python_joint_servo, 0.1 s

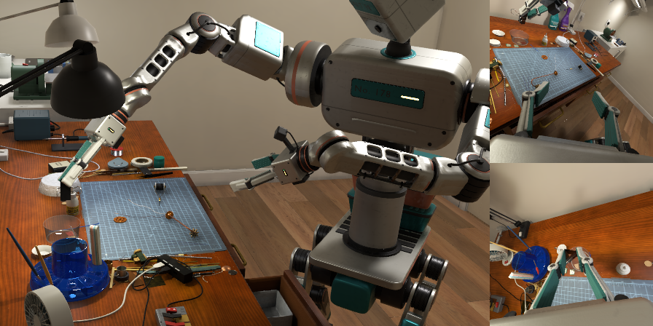R joints -47 137 28 68 -94 31 61, 837 -583 148, 67 -21 -71, -53 -81 -26, 25. L joints 85 4 -70 70 -87 65 -51, 598 -216 172, -15 -87 -48, -97 3 24, 100. Torso joints 189. Camera 1902 394 745, -85 -40 -35, -45 89 8
right.servo_j([-0.825, 2.394, 0.489, 1.186, -1.638, 0.548, 1.061])
right.gripper.move(0.025)
left.servo_j([1.490, 0.071, -1.214, 1.215, -1.526, 1.126, -0.891])
left.gripper.move(0.100)
torso.move(0.189)

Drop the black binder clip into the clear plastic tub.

right.servo_j([-0.854, 2.398, 0.495, 1.166, -1.634, 0.532, 1.066])
right.gripper.move(0.000)
left.servo_j([1.490, 0.070, -1.214, 1.214, -1.526, 1.126, -0.892])
